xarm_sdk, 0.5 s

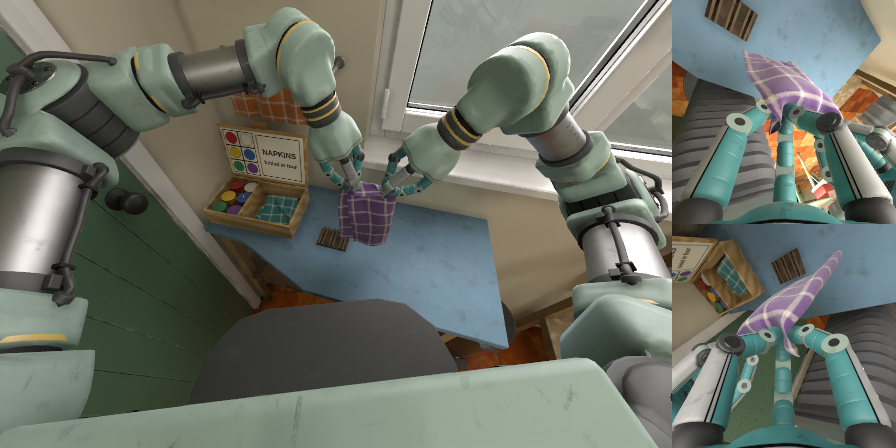R 429 -150 307, 22 42 -88, -94 -13 -30, 1, tips 0 -9 145, 9 5 145, -7 3 145. L 453 -79 305, -3 -35 -94, 66 -71 24, 0, tips 0 6 148, 8 -6 149, -6 -1 147. Base. Head -6 52. Camera 102 -9 622, 61 -6 -79, -10 -100 0
right.set_servo_cartesian([429.1, -149.8, 307.0, -161.1, 21.5, -74.9])
right.set_gripper_position(7)
right.move_thumb(0.0, -8.9, 145.3)
right.move_index(8.5, 4.7, 145.4)
right.move_middle(-6.6, 2.6, 144.8)
left.set_servo_cartesian([453.0, -79.0, 305.3, 165.4, 14.9, 39.4])
left.set_gripper_position(0)
left.move_thumb(0.0, 6.3, 147.5)
left.move_index(7.6, -6.4, 149.1)
left.move_middle(-6.4, -1.5, 147.3)
base.move(0.0, 0.0, 0.0)
head.move(-5.7, 51.7)

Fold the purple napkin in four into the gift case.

right.set_servo_cartesian([487.1, -45.3, 328.4, -159.1, 20.6, -74.2])
right.set_gripper_position(16)
right.move_thumb(0.0, 5.0, 137.3)
right.move_index(-9.4, -5.2, 133.2)
right.move_middle(9.9, -5.9, 133.6)
left.set_servo_cartesian([510.7, 27.4, 326.7, 164.6, 11.8, 40.5])
left.set_gripper_position(111)
left.move_thumb(0.0, -12.7, 136.4)
left.move_index(-18.0, 10.4, 130.0)
left.move_middle(15.9, 9.1, 131.3)
base.move(-0.1, 0.1, 0.0)
